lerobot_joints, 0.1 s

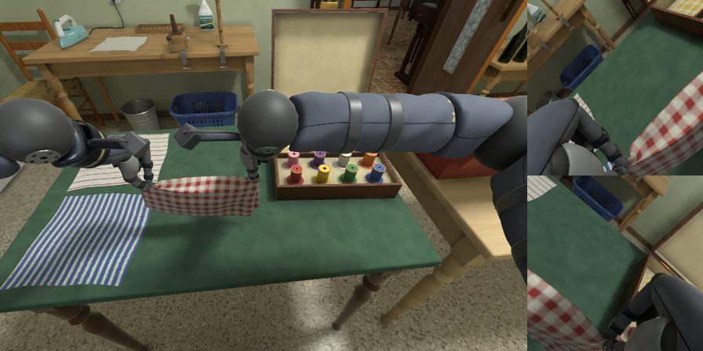R joints 96 17 -86 112 -120 90 -94, 484 38 969, 2 0 -100, 99 16 2, 0, tips 12 39 124, 17 51 125, 6 45 63, -10 43 56, -22 42 50. L joints 91 72 -79 133 67 -78 59, 457 248 968, 1 0 -100, -100 7 -1, 0, tips 12 -36 124, 18 -47 124, 6 -45 63, -10 -43 56, -22 -42 51. Torso joints 607. Base. Head 2 45. Camera 131 3 1321, 71 2 -71, 3 -100 0
{"right_j1.pos": 96.3, "right_j2.pos": 17.2, "right_j3.pos": -86.2, "right_j4.pos": 112.3, "right_j5.pos": -120.4, "right_j6.pos": 90.2, "right_j7.pos": -94.5, "right_grip.pos": 0, "right_thumb_x.pos": 11.9, "right_thumb_y.pos": 39.4, "right_thumb_z.pos": 124.3, "right_index_x.pos": 16.9, "right_index_y.pos": 50.7, "right_index_z.pos": 125.2, "right_middle_x.pos": 6.4, "right_middle_y.pos": 45.0, "right_middle_z.pos": 63.0, "right_ring_x.pos": -9.8, "right_ring_y.pos": 43.5, "right_ring_z.pos": 55.5, "right_little_x.pos": -22.0, "right_little_y.pos": 41.8, "right_little_z.pos": 50.5, "left_j1.pos": 90.7, "left_j2.pos": 71.9, "left_j3.pos": -78.6, "left_j4.pos": 133.4, "left_j5.pos": 66.6, "left_j6.pos": -78.1, "left_j7.pos": 58.8, "left_grip.pos": 0, "left_thumb_x.pos": 12.5, "left_thumb_y.pos": -35.9, "left_thumb_z.pos": 123.6, "left_index_x.pos": 17.6, "left_index_y.pos": -47.0, "left_index_z.pos": 124.2, "left_middle_x.pos": 6.3, "left_middle_y.pos": -44.7, "left_middle_z.pos": 62.6, "left_ring_x.pos": -9.8, "left_ring_y.pos": -43.5, "left_ring_z.pos": 55.7, "left_little_x.pos": -21.9, "left_little_y.pos": -41.8, "left_little_z.pos": 50.9, "t1.pos": 606.8, "forward.pos": 0.0, "left.pos": 0.0, "turn_left.pos": 0.0, "pan.pos": 2.0, "tilt.pos": 45.1}

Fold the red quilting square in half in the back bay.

{"right_j1.pos": 96.3, "right_j2.pos": 17.2, "right_j3.pos": -86.3, "right_j4.pos": 112.4, "right_j5.pos": -120.4, "right_j6.pos": 90.2, "right_j7.pos": -94.5, "right_grip.pos": 0, "right_thumb_x.pos": 16.5, "right_thumb_y.pos": 58.1, "right_thumb_z.pos": 117.2, "right_index_x.pos": 19.9, "right_index_y.pos": 34.6, "right_index_z.pos": 118.1, "right_middle_x.pos": 6.4, "right_middle_y.pos": 45.0, "right_middle_z.pos": 63.0, "right_ring_x.pos": -9.9, "right_ring_y.pos": 43.7, "right_ring_z.pos": 55.4, "right_little_x.pos": -21.3, "right_little_y.pos": 41.0, "right_little_z.pos": 51.3, "left_j1.pos": 90.7, "left_j2.pos": 71.9, "left_j3.pos": -78.7, "left_j4.pos": 133.3, "left_j5.pos": 66.6, "left_j6.pos": -78.1, "left_j7.pos": 58.9, "left_grip.pos": 0, "left_thumb_x.pos": 16.7, "left_thumb_y.pos": -52.5, "left_thumb_z.pos": 118.0, "left_index_x.pos": 20.6, "left_index_y.pos": -30.2, "left_index_z.pos": 116.0, "left_middle_x.pos": 6.3, "left_middle_y.pos": -44.7, "left_middle_z.pos": 63.0, "left_ring_x.pos": -9.9, "left_ring_y.pos": -43.7, "left_ring_z.pos": 55.5, "left_little_x.pos": -21.2, "left_little_y.pos": -41.0, "left_little_z.pos": 51.1, "t1.pos": 606.8, "forward.pos": -0.1, "left.pos": 0.0, "turn_left.pos": 0.0, "pan.pos": 1.9, "tilt.pos": 45.1}
